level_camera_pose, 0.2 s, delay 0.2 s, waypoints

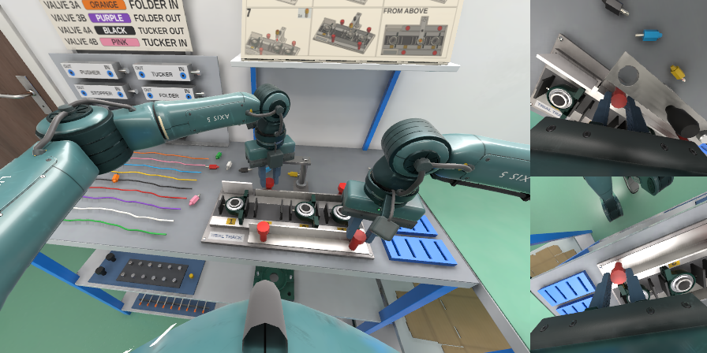R 195 342 211, 1 100 0, -96 0 28, 26. L 11 344 375, 0 100 0, 95 0 32, 26. Base. Head 0 41. Camera 409, 0 66 75, 100 0 0
R549586303501600500404500528026 L503586344500600500595500532026 B500500500 E500500

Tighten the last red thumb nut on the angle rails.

R548585303500600500404500528032 L503586344500600500594500533030 E499500
